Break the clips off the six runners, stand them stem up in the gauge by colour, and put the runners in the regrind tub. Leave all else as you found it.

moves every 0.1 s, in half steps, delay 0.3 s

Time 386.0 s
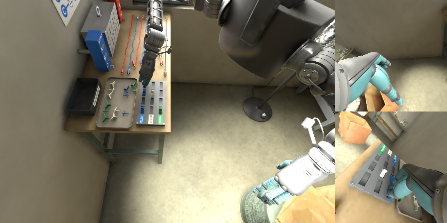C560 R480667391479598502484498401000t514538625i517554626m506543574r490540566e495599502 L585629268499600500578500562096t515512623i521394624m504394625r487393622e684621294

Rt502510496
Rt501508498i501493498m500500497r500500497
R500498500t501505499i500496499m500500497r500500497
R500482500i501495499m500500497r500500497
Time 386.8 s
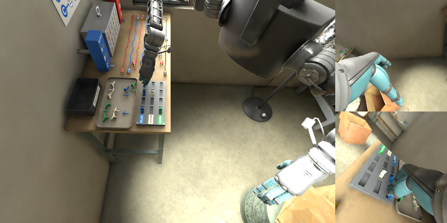C560 R480665391479598502483498401000t514540625i516554626m506544568r490540561e495599502 L585629268499600500578500562096t515512623i521394624m504394625r487393622e684621294

R490488500498498466500
R488498500498498462500
R488500500498498462500
R490500500498498460500e486494484
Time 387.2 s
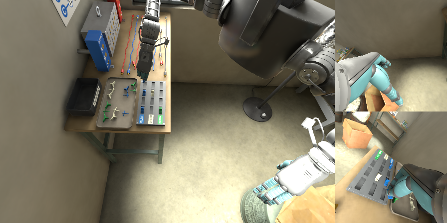C560 R480658391490600502485500401000t514540625i517553626m507543568r490541560e496598503 L585629268499600500578500562096t515512623i521394624m504394625r487393622e684621294

R490500498498498460500
R488500498498498460500
R490504500500498460500
R492504500500498464500
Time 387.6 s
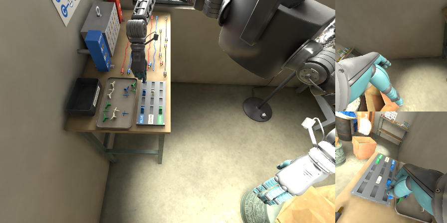C560 R479658391518598501487503401000t514540625i517553626m507543568r490541560e494597501 L585629268499600500578500562096t515512623i521394624m504394625r487393622e684621294

R492504500500500470500
R494506500498500478500
R498508500500500488500
R500508500500500494500
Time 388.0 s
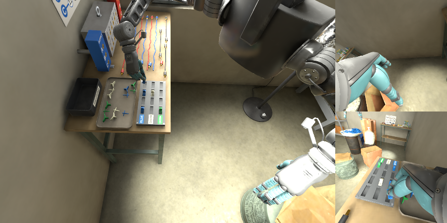C560 R478658391543590501489506401000t514540625i517553626m507543568r490541560e491598496 L585629268499600500578500562096t515512623i521394624m504394625r487393622e684621294

hold
R500502500
R500502500
hold
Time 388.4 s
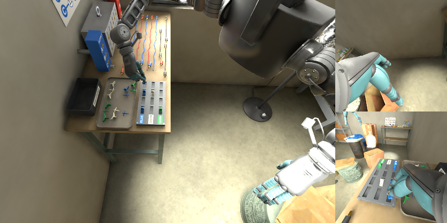C560 R477659391551586500490506401000t514540625i517553626m507543568r490541560e490599494 L585629268499600500578500562096t515512623i521394624m504394625r487393622e684621294

hold
hold
R500506500498504498500
R500514500496506498500
R502520502496510498500
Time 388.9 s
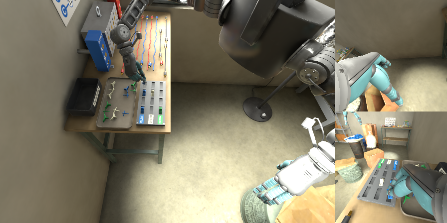C560 R477660391551586500490507401000t514540625i517553626m507543568r490541560e490599494 L585629268499600500578500562096t515512623i521394624m504394625r487393622e684621294

R504522502496510500500
R504522502498508500500
R504520500
R502514500
